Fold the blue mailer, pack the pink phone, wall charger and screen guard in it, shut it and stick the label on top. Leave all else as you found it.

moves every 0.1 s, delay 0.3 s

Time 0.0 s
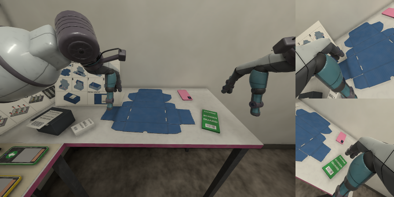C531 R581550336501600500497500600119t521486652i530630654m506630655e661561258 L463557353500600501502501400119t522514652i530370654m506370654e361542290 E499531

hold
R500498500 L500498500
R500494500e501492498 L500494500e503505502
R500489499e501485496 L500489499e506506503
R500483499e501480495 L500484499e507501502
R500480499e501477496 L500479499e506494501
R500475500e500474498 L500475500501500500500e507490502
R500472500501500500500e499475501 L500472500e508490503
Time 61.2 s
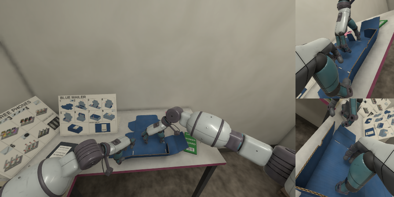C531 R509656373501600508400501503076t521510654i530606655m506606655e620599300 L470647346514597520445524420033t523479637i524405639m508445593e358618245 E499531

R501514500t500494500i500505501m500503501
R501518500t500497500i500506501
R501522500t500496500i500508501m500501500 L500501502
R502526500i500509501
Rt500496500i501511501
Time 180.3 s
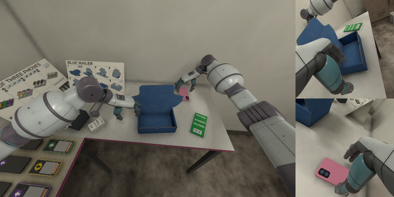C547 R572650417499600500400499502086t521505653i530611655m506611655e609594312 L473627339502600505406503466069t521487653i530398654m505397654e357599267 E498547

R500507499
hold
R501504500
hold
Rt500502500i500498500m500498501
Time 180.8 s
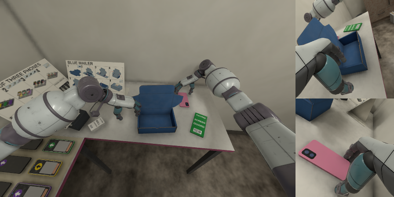C547 R572656418498600500400498502086t521505653i530611655m506611654e607596312 L473627340502600505406504467069t521487653i530398654m505397654e357599267 E498547

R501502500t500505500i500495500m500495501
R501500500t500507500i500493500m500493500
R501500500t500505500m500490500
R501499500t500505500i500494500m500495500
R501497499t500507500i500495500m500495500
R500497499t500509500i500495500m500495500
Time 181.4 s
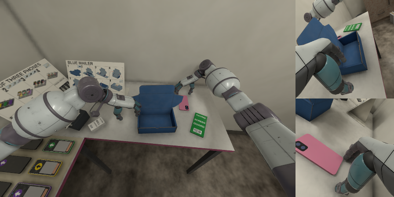C547 R572655417498600500400498502079t521509653i530607655m506609655e607595312 L473627339502600505406504467069t521487653i530398654m505397654e357599267 E498547

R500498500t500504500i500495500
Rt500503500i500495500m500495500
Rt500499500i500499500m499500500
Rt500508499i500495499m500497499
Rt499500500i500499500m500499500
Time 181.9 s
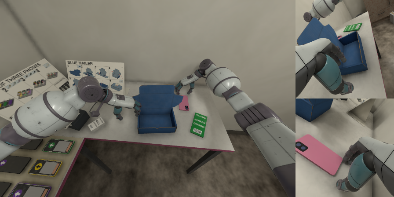C547 R572654417499600500400499502060t522518653i530599655m506598654e608595312 L473627339502600505406504467069t521487653i530398654m505397654e357599267 E498547

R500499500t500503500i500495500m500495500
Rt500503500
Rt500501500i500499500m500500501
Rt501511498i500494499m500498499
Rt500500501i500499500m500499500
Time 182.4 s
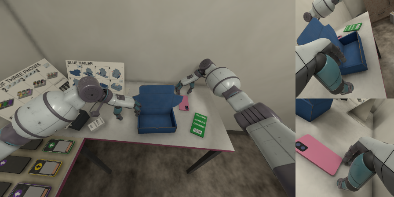C547 R572654417499600500400499502054t521521653i530595654m506595654e608595312 L473627339502600505406503467069t521487653i530398654m505397654e357599267 E498547

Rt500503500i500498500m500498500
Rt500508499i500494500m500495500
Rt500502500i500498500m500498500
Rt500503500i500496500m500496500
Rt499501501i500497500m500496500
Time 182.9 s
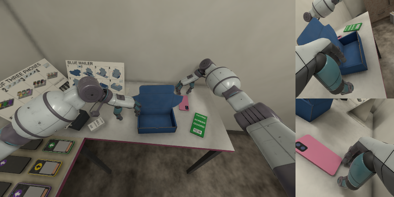C547 R572654417499600500400499502045t522526653i530590654m506592654e608595312 L473627339502600505406503467069t521487653i530398654m505397654e357599267 E498547

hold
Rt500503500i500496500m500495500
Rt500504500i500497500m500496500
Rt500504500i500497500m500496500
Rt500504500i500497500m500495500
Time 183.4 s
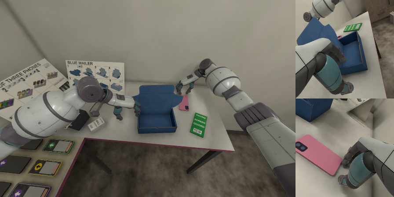C547 R572654417499600500400499502033t521532653i530584654m506586654e608595312 L473627339502600505406503467069t521487653i530398654m505397654e357599267 E498547

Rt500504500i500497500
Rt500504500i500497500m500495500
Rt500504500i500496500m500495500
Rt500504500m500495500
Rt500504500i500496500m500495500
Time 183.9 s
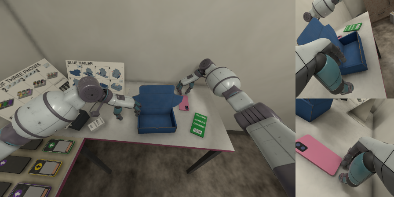C547 R572654417499600500400499502022t522537653i530579654m506579654e608595312 L473627339502600505406503467069t521487653i530398654m505397654e357599267 E498547

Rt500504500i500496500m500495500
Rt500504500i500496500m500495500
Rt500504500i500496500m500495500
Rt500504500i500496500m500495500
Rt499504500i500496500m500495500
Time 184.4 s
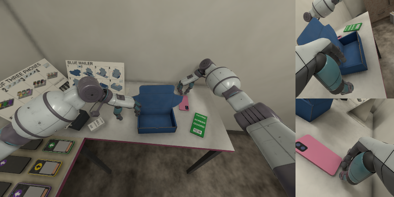C547 R572654417499600500400499502010t522543653i529574654m506572654e608595312 L473627339502600505406503467069t521487653i530398654m505397654e357599267 E498547

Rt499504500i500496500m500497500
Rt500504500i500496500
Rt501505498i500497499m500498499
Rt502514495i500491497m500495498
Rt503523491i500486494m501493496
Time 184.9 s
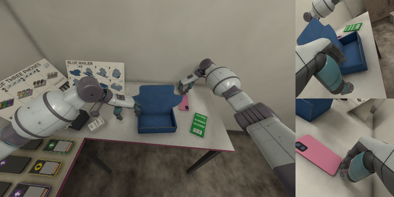C547 R572654417499600500400499502000t521549653i529568654m506565655e608595312 L473627339502600505406503467069t521487653i530398654m505397654e357599267 E498547

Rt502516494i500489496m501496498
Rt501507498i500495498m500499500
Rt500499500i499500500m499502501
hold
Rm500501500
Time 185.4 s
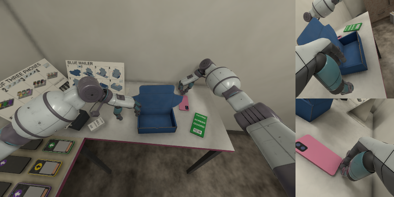C547 R572654417499600500400499502000t522554652i531566654m506562653e608595312 L473627339502600505406503467069t521487653i530398654m505397654e357599267 E498547

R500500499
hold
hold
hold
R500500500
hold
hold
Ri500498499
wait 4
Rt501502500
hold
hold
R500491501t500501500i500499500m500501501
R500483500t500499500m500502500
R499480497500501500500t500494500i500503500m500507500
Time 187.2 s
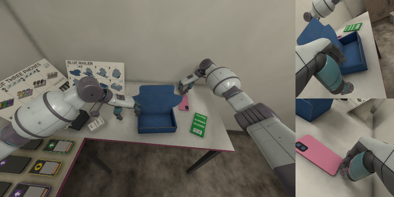C547 R572654417499600500400499502000t521552653i530567654m506563654e608595311 L473627339502600505406503467069t521487653i530398654m505397654e357599267 E498547

R498485492500502500500t500490500i500507500m500511500
R497490486500502500500t500488500i500511500m500513500
R496494482500502500500t500487500i500512500m500512500
R495498479500503500500t500488500i500512500m500511500e520508480
R495498478500503501500t500488500i500511500m500511500e521507479
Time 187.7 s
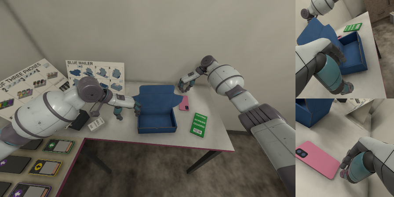C547 R572647415499600500400499503006t521545653i530571654m506572654e611595310 L473627339502600505406504467069t521487653i530398654m505397654e357599267 E498547

R495498477500503501500t500488500i500511500m500511500
R495498477500503501500t500488500i500511500m500511500
R496498477499503500500t500488500i500511500m500511500
R496498478499503501500t500488500i500511500m500511500
R495498478500503501500t500488500i500511500m500511500
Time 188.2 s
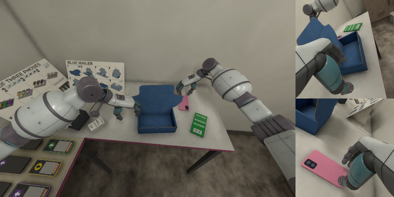C547 R569645404500600501400500508042t521527653i530589654m506590654e621598300 L473627339502600505406504467069t521487653i530398654m505397654e357599267 E498547

R495499479t501489500i500512500m500511500
R497499487500501500500t501491500i500510500m500510500
R499500495
Rt500497500
hold
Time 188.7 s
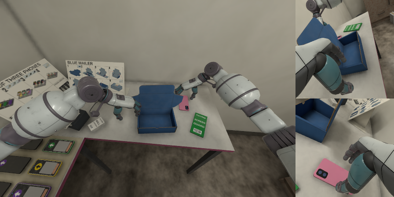C547 R567644393499600501401499513078t521509653i530607655m506607654e629601290 L473626339502600505406504467069t521487653i530398654m505397654e357599267 E498547

hold
hold
R501510500
R501521501
R500527500
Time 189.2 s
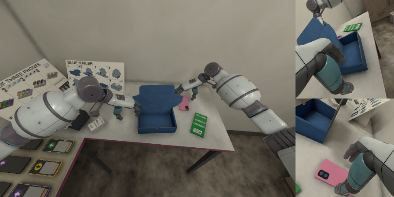C547 R567644392499600500401499513086t521505653i530611655m506611654e630602289 L473627339502600505406503467069t521487653i530398654m505397654e357599267 E498547

R500523501
R500517500
R499511499
R500505499
R500504500m500500501
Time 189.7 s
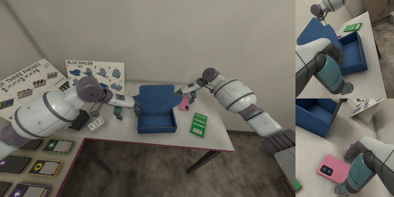C547 R567655393499600500401499513086t521505653i530611655m506612654e628605288 L473627339502600505406503467069t521487653i530398654m505397654e357599267 E498547

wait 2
R501502500t500503500i500498500m500498501
R501500500t500507500i500494500m500495501
R501499500i500491500m500491500
R500498500t500506500i500494500m500488500
R500498500t500507500i500494500m500489500
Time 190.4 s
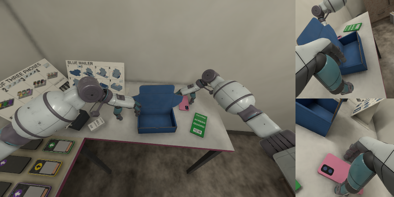C547 R567655393499600501401498513085t522506653i530611655m506611654e628606288 L473627339502600505406503467069t521487653i530398654m505397654e357599267 E498547

R500497500t500503500i500495500m500495500
Rt500499500i500495500m500501500
Ri500495500m500501500
R500499500i500495500
Rt500501500i499500500
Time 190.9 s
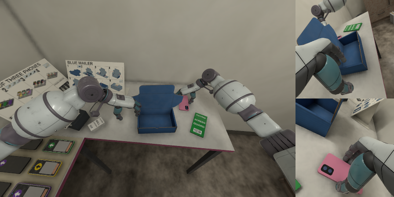C547 R567655393499600500401499513067t522512653i530601655m506599655e628605288 L473626339502600505406503467069t521487653i530398654m505397654e357599267 E498547

Rt500508500i500497500m500498500
Rt500509500m500497500
Ri500497500
Rt500506500i500496500m500496500
Rt500506500i500496500
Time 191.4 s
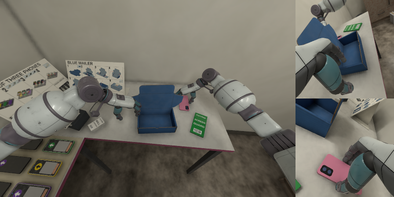C547 R567654393499600500401499513065t522513653i529597655m506600655e628605288 L473626339502600505406503467069t521487653i530398654m505397654e357599267 E498547

Rt500507499i500495499m500496499
Rt500507499i500495499m500496499
R500502500
Rt500506500i500497500m500497500
Rt500507500i500497500
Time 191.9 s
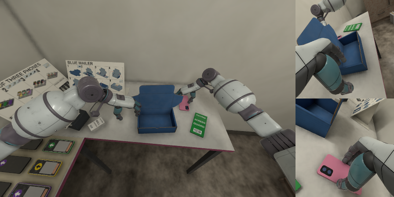C547 R567654393500600500401499513052t522521653i530591654m506594654e628605288 L473627339502600505406504467069t521487653i530398654m505397654e357599267 E498547

Ri500496500m500497500
Rt500508499
Rt500509498i500495499m500496499
Rt500511498
hold
Rt501513498i500494499m500496499
hold
R500502500t501515498i500492499m500495499
R500499500
R500496500t501517498i500491499m500494499
R500490500
R500485500t501518497i500490497m500493498
R500488500
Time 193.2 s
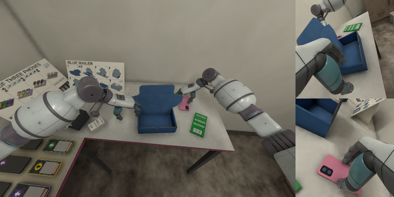C547 R567654393499600500401499513050t521521653i530589654m506593654e628605288 L473627339502600505406503467069t521487653i530398654m505397654e357599267 E498547

R500495500t502520496i500488497m500492498
hold
Rt502522496
R500496500t502523495i500487497
R500480500
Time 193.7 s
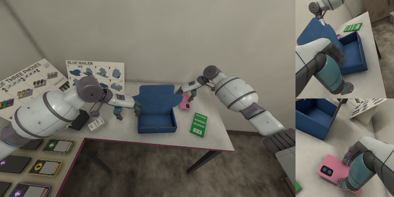C547 R567649393499600500401499513049t521522653i530590654m506593655e629604288 L473626339502600505406504467069t521487653i530398654m505397654e357599267 E498547

R500462499500501500500t502525495i500485497m500491498e508485504
R501457494500503500500e513483499
R503465485500506500500e518488489
R504479473500511500500e526494473
R507488463500516500500
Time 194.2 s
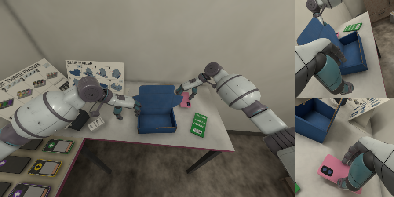C547 R567642392499600500401499513049t521522653i530590654m506594655e630601289 L473626339502600505406503467069t521487653i530398654m505397654e357599266 E498547

R508494457500519501500
R507495455500519501500
R506495455500519501500
R506495456500519500500
R507495456500519500500
